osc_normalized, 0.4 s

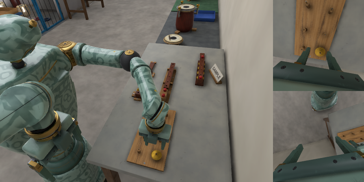R 410 -182 272, 0 0 -100, 0 100 0, 110. L 591 45 72, -1 1 -100, 100 6 -1, 55. Base. Camera 706 -316 713, -32 66 -68, 92 37 -7

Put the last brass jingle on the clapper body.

[0.000, 0.000, 0.000, 0.000, 0.000, 0.000, -1.00, 0.049, -0.085, -0.200, 0.000, 0.000, 0.000, 0.00, 0.000, 0.000, 0.000]
